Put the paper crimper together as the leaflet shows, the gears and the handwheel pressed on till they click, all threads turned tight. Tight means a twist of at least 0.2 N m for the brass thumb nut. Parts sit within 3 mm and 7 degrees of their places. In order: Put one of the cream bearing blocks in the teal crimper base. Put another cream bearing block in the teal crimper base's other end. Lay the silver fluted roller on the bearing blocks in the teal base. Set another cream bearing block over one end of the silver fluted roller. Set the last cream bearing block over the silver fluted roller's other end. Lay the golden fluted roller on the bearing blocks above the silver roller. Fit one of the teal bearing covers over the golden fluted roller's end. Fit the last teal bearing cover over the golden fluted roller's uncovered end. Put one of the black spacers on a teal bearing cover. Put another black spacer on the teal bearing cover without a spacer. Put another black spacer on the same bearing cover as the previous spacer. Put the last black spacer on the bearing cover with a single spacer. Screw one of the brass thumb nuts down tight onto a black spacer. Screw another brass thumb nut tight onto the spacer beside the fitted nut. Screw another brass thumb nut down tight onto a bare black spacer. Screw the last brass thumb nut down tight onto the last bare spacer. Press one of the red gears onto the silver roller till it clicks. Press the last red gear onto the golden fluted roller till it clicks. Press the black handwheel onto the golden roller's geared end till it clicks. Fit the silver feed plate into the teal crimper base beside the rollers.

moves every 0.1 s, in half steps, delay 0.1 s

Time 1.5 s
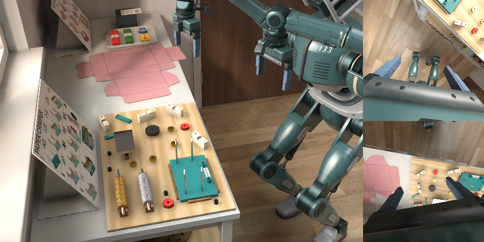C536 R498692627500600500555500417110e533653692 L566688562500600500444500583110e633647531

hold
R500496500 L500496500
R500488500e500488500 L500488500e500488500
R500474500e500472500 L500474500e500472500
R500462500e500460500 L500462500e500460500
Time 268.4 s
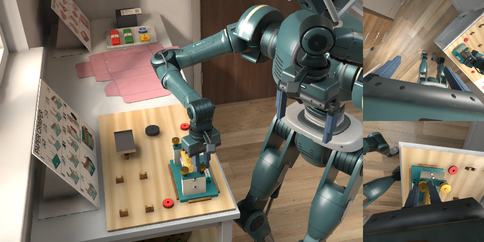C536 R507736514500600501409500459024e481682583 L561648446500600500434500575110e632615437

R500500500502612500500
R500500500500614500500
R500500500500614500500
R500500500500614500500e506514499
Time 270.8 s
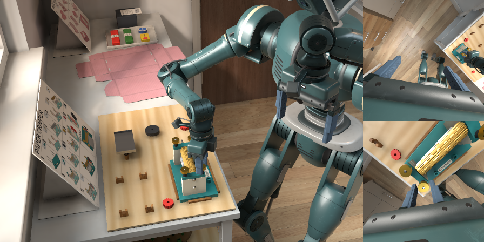C536 R507736513501600500535500594032e485693584 L561648446500600500434500575110e632615437

R500500500500388500500
R500500500500386500500
R500500502500388500500
R498500502500388498500
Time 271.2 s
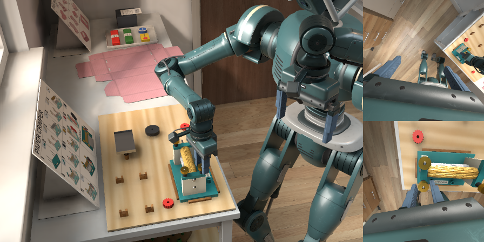C536 R507736513500600501446499584032e483689584 L561648446500600500434500575110e632615437

R498498500500388498500
R498500500500386500500
R500500500498386500500
R500500500500386500500
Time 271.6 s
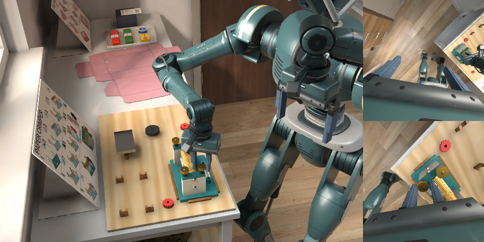C536 R507736514500600502402500518032e482685583 L561648446500600500434500575110e632615437

R498500500500386500500
R498500500500388500500e492476499
R498498500500386498500
R500498498500388498500
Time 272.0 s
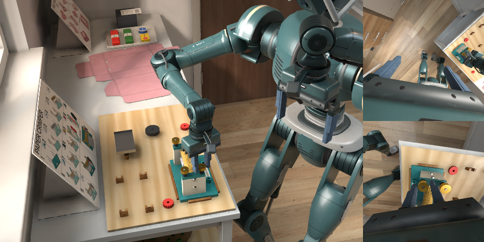C536 R507736514499600501420500440032e480681583 L561648446500600500434500575110e632615437

R500500498500388500500
R500500498498388500500
R500500500500388500500
R500500500500388500500
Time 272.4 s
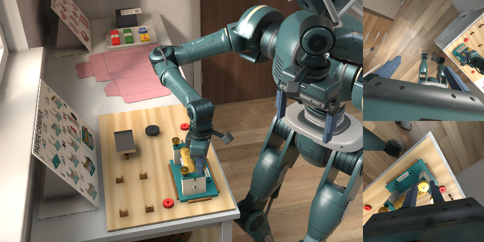C536 R507736513499600500490500400032e479677583 L561648446500600500434500575110e632615437

R502500498500388500500
R500500498500386500500
R500500498500386500500
R500500500500388500500
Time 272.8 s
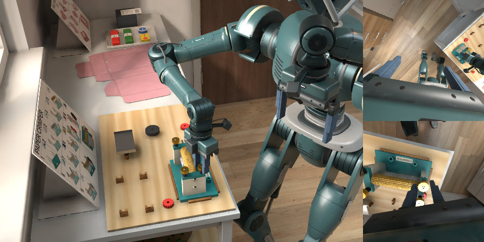C536 R507736513499600500566500425032e479674582 L561648446500600500434500575110e632615437

R502500500500388500500
R502500500500394500500
R502500500500434500500
R500500500500474500500
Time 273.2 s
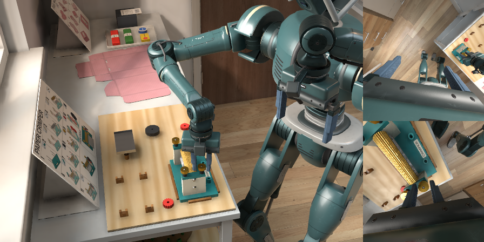C536 R507736513500600500600500495032e478672582 L561648446500600500434500575110e632615437

hold
hold
R500500500500500500481
hold
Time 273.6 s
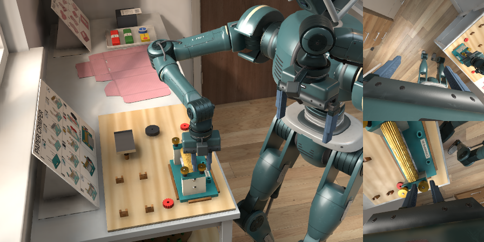C536 R507736513500600500600500507032e478672582 L561648446500600500434500575110e632615437

hold
hold
R500500498500508500500
R498500500500546500500
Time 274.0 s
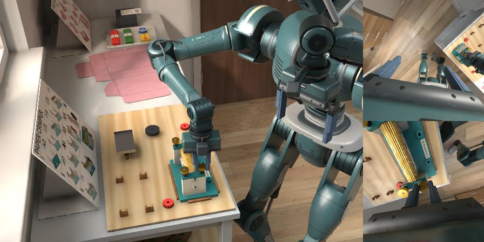C536 R507736513500600500600500507024e478672582 L561648446500600500434500575110e632615437

R498500500500588500500e500502502
R498500500500608500500
R498500500500612500500
R498500500500614500500
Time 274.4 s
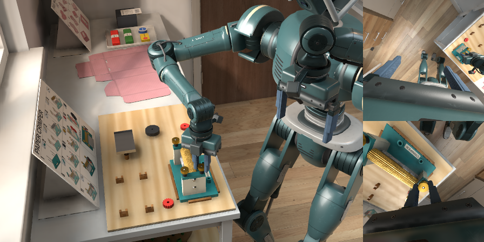C536 R507736513500600500585500448024e478673582 L561648446500600500434500575110e632615437

R498500500500614500500
R498500500500614500500
R498500500500614500500
R498500502500614500500
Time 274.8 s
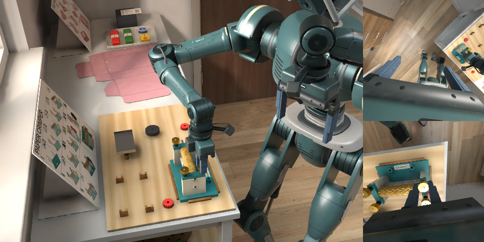C536 R507736513499600500519500402024e479676583 L561648446500600500434500575110e632615437

R498500502500614500500
R498500502500614500500
R500500502500612500500
R500500502500612500500
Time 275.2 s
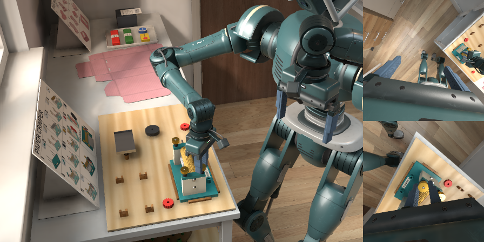C536 R507736513499600501441500419024e480679583 L561648446500600500434500575110e632615437

R500500502500614500500
R500500502500614500500
R500500502500612500500
R500500500500614500500e504512502
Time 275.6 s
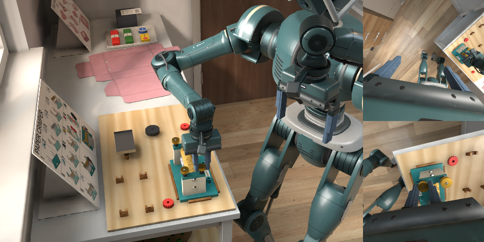C536 R507736513500600501401500488024e481683583 L561648446500600500434500575110e632615437

R500500500500614500500
R500500500500614500500
R500500500500614500500
R500500500500614500500
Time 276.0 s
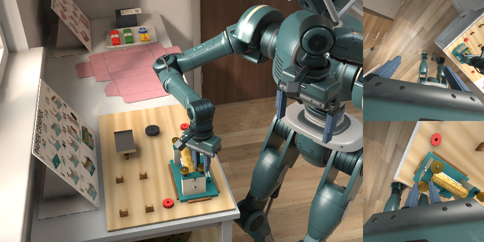C536 R507736513500600501424500565024e482686584 L561648446500600500434500575110e632615437

R500500500500614500500
R500500500500614500500
R500500500500612500500
R500500498500614500500
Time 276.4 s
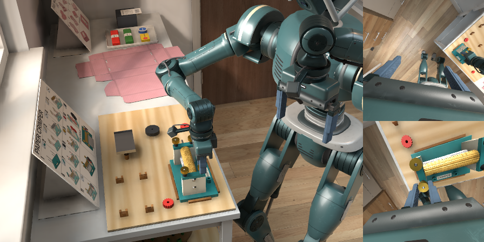C536 R507736513500600500496500600024e484691584 L561648446500600500434500575110e632615437

R498500498500612500500
R498500498500614500500
R498500500500606500500
R498500500500568500500
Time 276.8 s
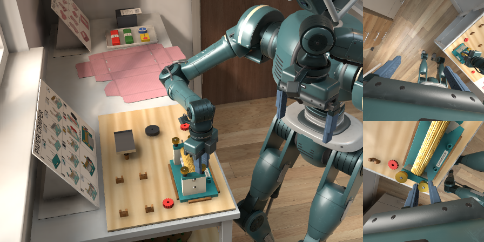C536 R507736513500600500570500571024e487696584 L561648446500600500434500575110e632615437

hold
hold
hold
R500500500500500500510
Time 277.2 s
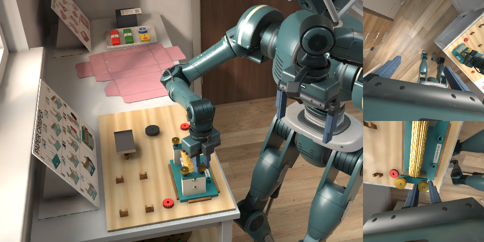C536 R507736513500600500583500555024e488698584 L561648446500600500434500575110e632615437

R500500500500492500508
R500500500500456500500
R502500500500416500500
R500500500500396500500
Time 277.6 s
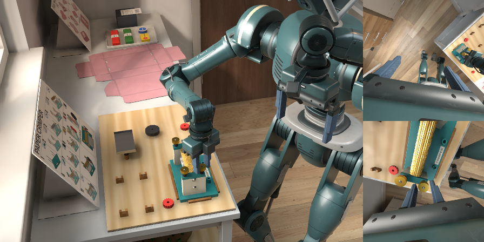C536 R507736513500600500570500571032e488697584 L561648446500600500434500575110e632615437

R500500500500394498500
R500500502500392500500
R502500502500392500500
R500500502500390500500
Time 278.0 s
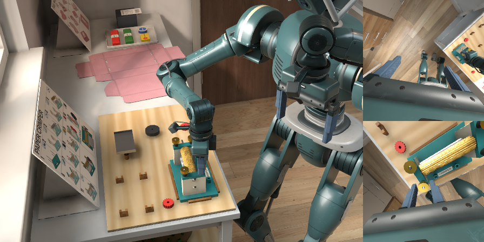C536 R507736513501600501500499600032e485692584 L561648446500600500434500575110e632615437

R498500500500392498500
R500500500500392498500
R500500500498394500500
R500500502498392500500e490474501
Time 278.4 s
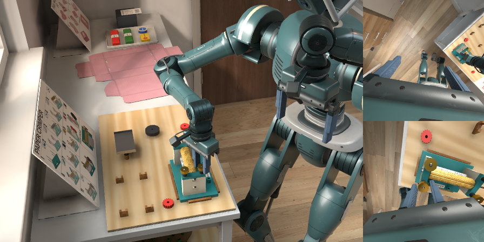C536 R507736513501600501429500570032e483688584 L561648446500600500434500575110e632615437

R498500502500394500500
R498498500500392500500
R500500500500392500500
R500500500500392500500
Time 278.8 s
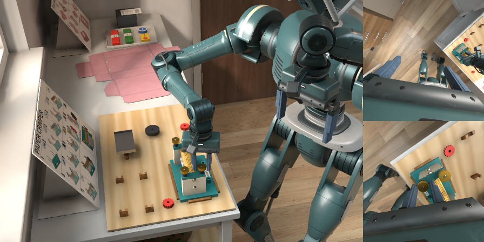C536 R507736514500600501400500500032e481683583 L561648446500600500434500575110e632615437

R498500500500392500500
R498498498500394498500
R500500500500392498500
R500500500500394500500
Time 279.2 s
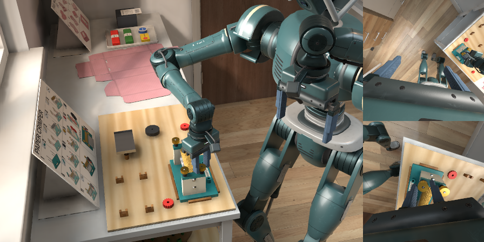C536 R507736514500600501423500436032e480680583 L561648446500600500434500575110e632615437

R500500498498392500500
R500498498498392500500
R500500500500394500500
R500500498500394500500
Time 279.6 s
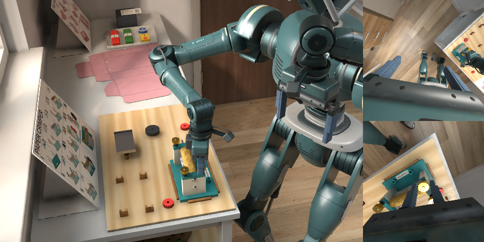C536 R507736513499600500501500400032e479677583 L561648446500600500434500575110e632615437

R500500498500400500500
R500500500500436500500
R500500500500476500500
hold
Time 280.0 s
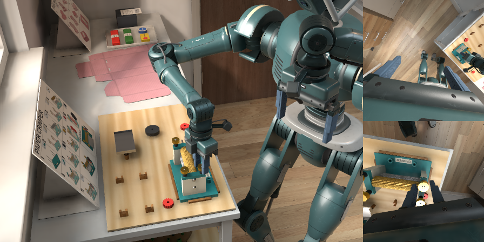C536 R507736513499600500555500417032e479675583 L561648446500600500434500575110e632615437

hold
R500500500500500500481
hold
hold
hold
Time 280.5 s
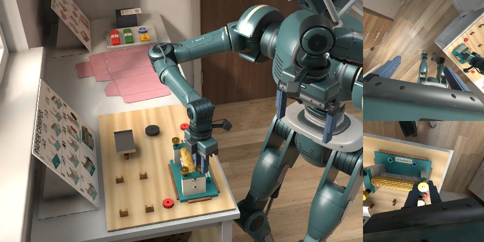C536 R507736513500600500556500417025e479675583 L561648446500600500434500575110e632615437

R500500500500508500500
R500500502500544500500
R500500502500582500500
R500500502500602500500
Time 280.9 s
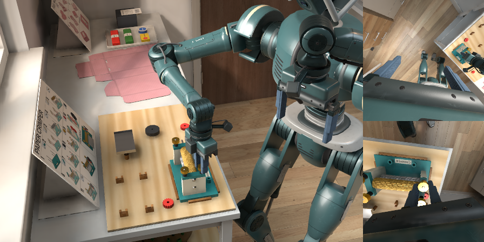C536 R507736513499600500545500410024e479675583 L561648446500600500434500575110e632615437

R500500502502604500500
R500500502502606500500e502508500
R500500502500608500500
R502500500500606500500
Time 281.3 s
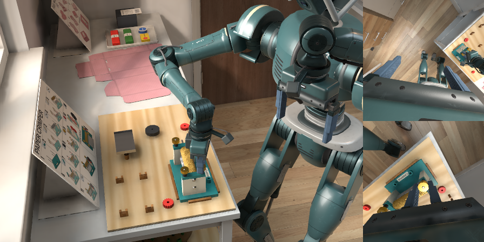C536 R507736513499600501471500404024e480678583 L561648446500600500434500575110e632615437

R502500500500606500500
R502500500500604500500
R502500500500606500500
R502500500500606500500
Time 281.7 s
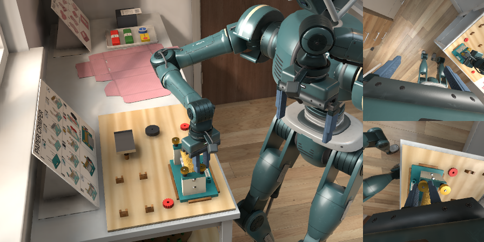C536 R507736514499600501413500452024e480681583 L561648446500600500434500575110e632615437

R502500500500606500500
R502500500500608500500
R502500498500608500500
R500502498500606500500
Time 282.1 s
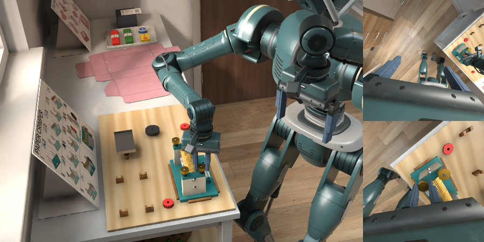C536 R507736514500600501404500526024e482685584 L561648446500600500434500575110e632615437

R500502498500606500500
R500502498500606500500e504512502
R500500498500606500500
R500500498500606500500
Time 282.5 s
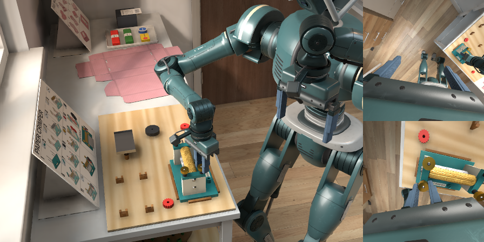C536 R508736513500600501449500586024e483688584 L561648446500600500434500575110e632615437

R500500498500600500500
R500500498500564500500
R500500500500526500500
hold
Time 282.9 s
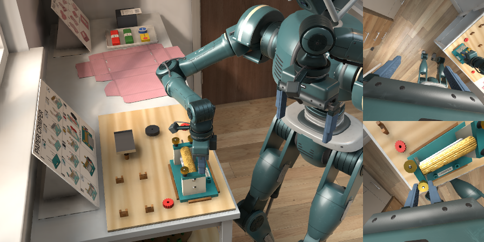C536 R508736513501600500511500599024e485692584 L561648446500600500434500575110e632615437

hold
R500500500500502500512
hold
hold
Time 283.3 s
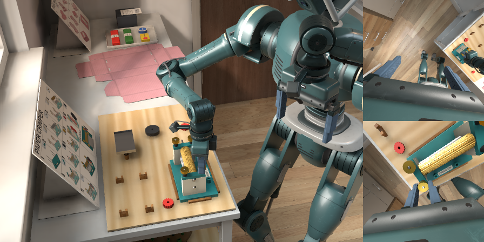C536 R508736513501600500513500599024e485692584 L561648446500600500434500575110e632615437

hold
hold
hold
R492480497500496496500
R481460492499490494513
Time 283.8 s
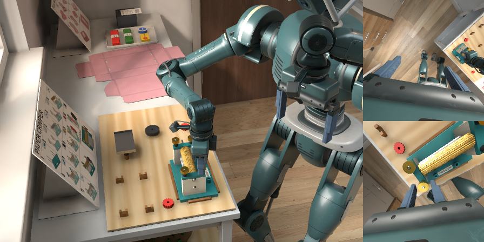C536 R508736513501600500514499599036e485692584 L561648446500600500434500575110e632615437

R460458484499482488500
R441468476498476482500
R431480471500472478500
R429490471500470478500
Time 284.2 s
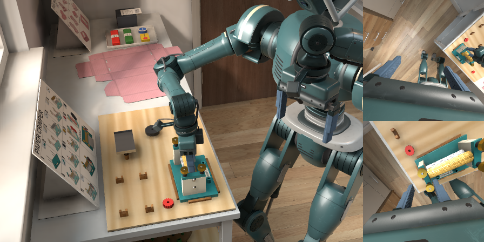C536 R500729510509600500502500600049e483687583 L561648446500600500434500575110e632615437

R433510475502468480500
R439532478502468480500
R456556484504470479500
R469570489504470481500
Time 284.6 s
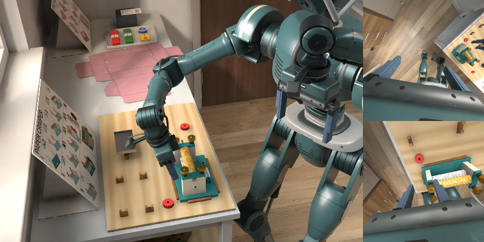C536 R484732504527596507477500597049e483685575 L561648446500600500434500575110e632615437

R483580496506470481500
R492576499506472483500
R498560502505480489500
R500538502503488494500
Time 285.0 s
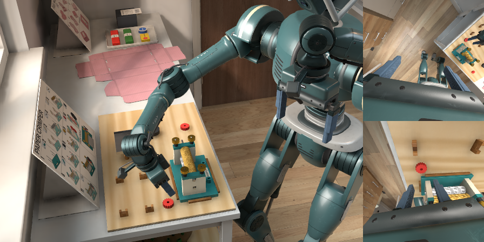C536 R481747503537591518458500591049e487688564 L561648446500600500434500575110e632615437

R500522502
R500514500500498500500
R500508498
hold
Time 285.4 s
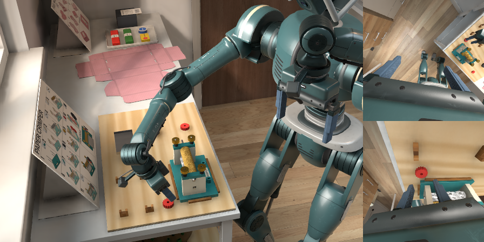C536 R481752503538590520454500589049e489689561 L561648446500600500434500575110e632615437

hold
hold
R500520502
R500540502
R500546500
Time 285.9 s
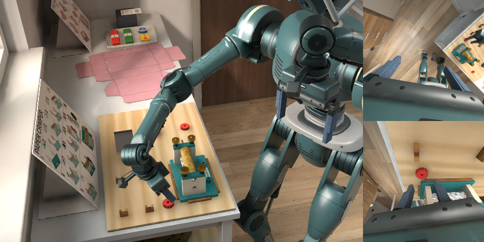C536 R481753503538590520454500589049e489690560 L561648446500600500434500575110e632615437

R500538498
R500524500
R500512500
hold
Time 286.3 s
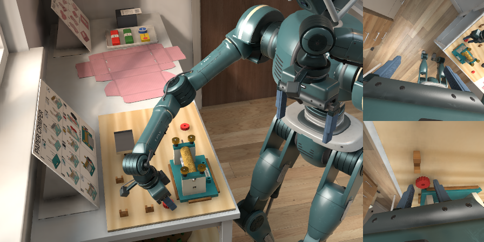C536 R481761503538590520454500589049e492692558 L561648446500600500434500575110e632615437

R500502500
R500500500500500500472
hold
hold
